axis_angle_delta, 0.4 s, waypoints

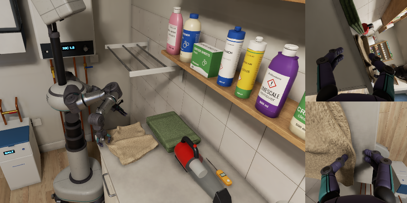R 128 -422 21, 21 0 -98, -98 0 -21, 29, tips 0 -21 96, 8 19 96, -8 19 97. L 321 -176 23, 38 -92 -8, -43 -25 87, 45, tips 0 29 96, 8 -28 97, -8 -28 97. Camera -66 -1328 843, 40 76 -51, 90 -43 6

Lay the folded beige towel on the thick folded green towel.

right position: 0.3 0.1 1.9; gripper: 2.6; thumb: 0.0 0.1 0.0; index: 0.0 -0.1 0.0; middle: 0.0 0.0 0.0
left position: 0.0 0.0 0.0; rotation: -0.45 -0.78 0.43 0.2; gripper: 4.6; thumb: 0.0 0.0 0.0; index: 0.0 0.0 0.0; middle: 0.0 0.0 0.0
